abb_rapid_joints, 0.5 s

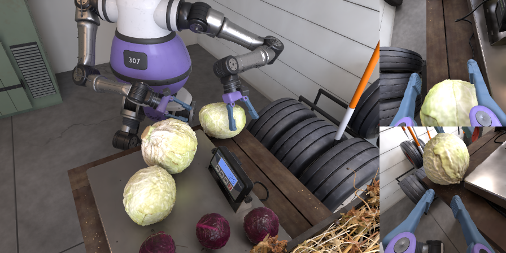R joints 40 -7 -72 82 -107 43 -8, 321 288 67, -18 89 -41, 87 -5 -48, 38. L joints -32 66 27 133 -147 93 79, 361 525 121, 37 49 -79, 80 -60 0, 100. Torso joints 202. Camera 1106 522 739, -71 -20 -67, -29 96 2
T_ROB_R: MoveAbsJ [39.9,-6.6,-71.9,81.9,-107.3,42.8,-7.9], vmax, fine, tool0;
T_ROB_R: g_MoveTo 38.0;
T_ROB_L: MoveAbsJ [-31.6,66.4,26.8,133.5,-147.2,92.6,79.5], vmax, fine, tool0;
T_ROB_L: g_MoveTo 100.0;
Set_torso [202.0];

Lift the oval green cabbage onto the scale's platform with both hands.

T_ROB_R: MoveAbsJ [42.3,-6.4,-75.2,81.1,-105.2,39.0,-8.2], vmax, fine, tool0;
T_ROB_L: MoveAbsJ [-29.6,62.5,32.9,129.3,-137.7,90.8,75.6], vmax, fine, tool0;
